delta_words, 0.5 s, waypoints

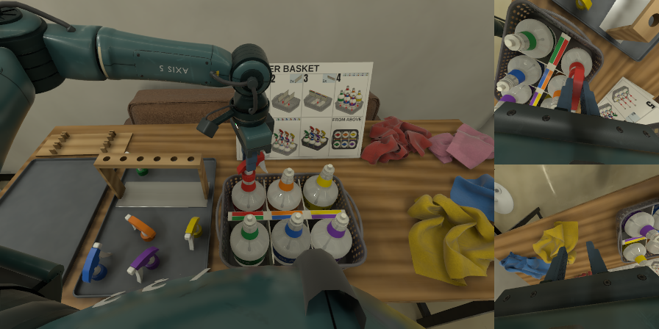R 396 323 128, 1 99 17, -100 0 7, 34. L 4 377 349, 0 100 0, -33 0 95, 14. Base. Head 15 48. Camera 1378, 0 74 67, 100 0 0

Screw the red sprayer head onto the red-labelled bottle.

R away 2 tipaway 0 L left 1 up 1 away 1 ccw 27 close 14 B500500500
